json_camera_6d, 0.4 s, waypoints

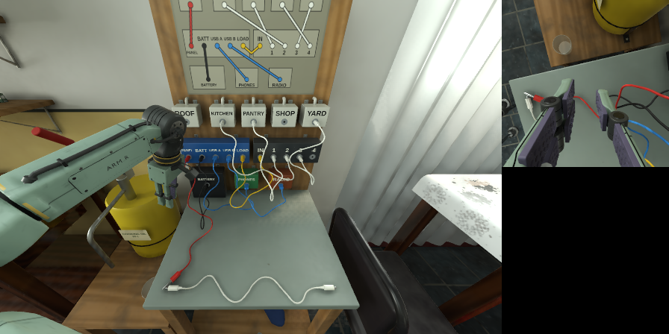R -254 95 521, -24 78 57, 23 -53 82, 25. Base. Head 0 33. Camera 579, 0 -84 -54
{"arm": {"position": [-0.254, 0.095, 0.521], "rotation": [-0.944, -0.325, 0.051, 0.226, -0.529, 0.818], "gripper": 0.025}, "base": [0.000, 0.000, 0.000], "head": [0.000, 0.570]}

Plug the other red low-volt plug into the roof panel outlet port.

{"arm": {"position": [-0.237, 0.165, 0.496], "rotation": [-0.940, -0.073, -0.332, -0.247, -0.524, 0.815], "gripper": 0.025}, "base": [0.000, 0.000, 0.000], "head": [0.001, 0.570]}
